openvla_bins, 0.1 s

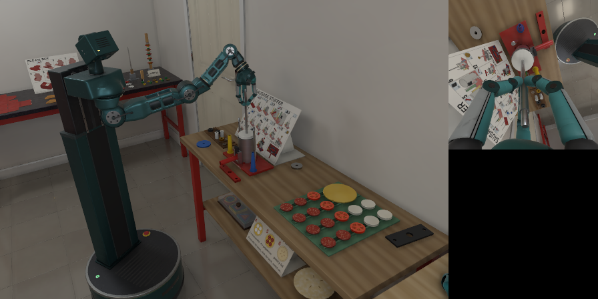R 102 -222 1676, 4 90 43, -91 -14 38, 5, tips 0 -10 152, 9 5 152, -11 6 151. Base. Camera 906, -5 -89 -46

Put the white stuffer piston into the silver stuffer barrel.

128 130 129 128 128 128 45 128 128 128 128 128 128 128 128 128 128 128 128
